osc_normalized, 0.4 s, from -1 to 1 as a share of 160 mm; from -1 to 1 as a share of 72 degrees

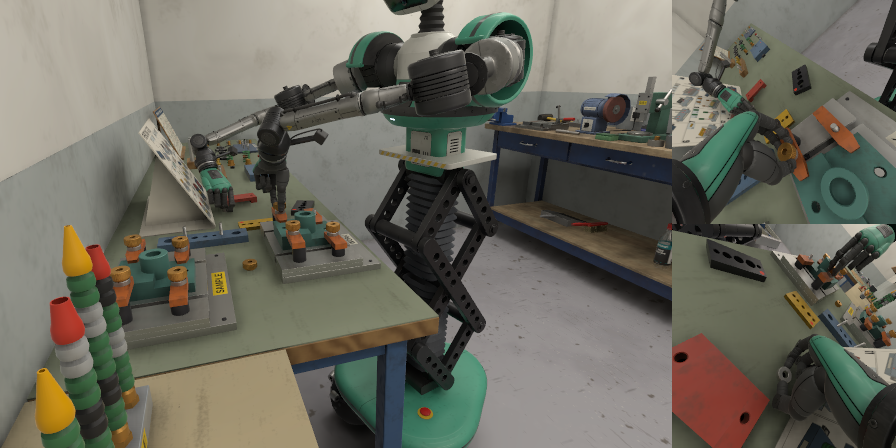R 482 -364 -4, 0 0 -100, -12 99 0, 11, tips 16 29 106, 18 64 108, 6 45 62, -10 43 56, -22 42 51. L 448 -34 97, 0 -1 -100, 31 95 -1, 20, tips 16 -29 124, 25 -64 125, 4 -64 125, -10 -43 56, -22 -42 51. Base. Camera 846 840 381, -51 -79 -33, -84 54 -1

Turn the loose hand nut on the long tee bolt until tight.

[0.000, 0.002, 0.293, 0.000, 0.000, 0.000, 1.00, 0.000, 0.000, 0.000, 0.000, 0.000, 0.000, 0.000, 0.000, 0.000, 0.000, 0.000, 0.000, 0.000, 0.000, 0.000, 0.011, 0.005, 0.092, 0.000, 0.000, 0.000, 0.50, 0.020, 0.181, 0.066, 0.020, -0.100, 0.027, -0.005, -0.104, 0.041, 0.000, 0.000, 0.000, 0.000, 0.000, 0.000, 0.000, 0.000, 0.000]
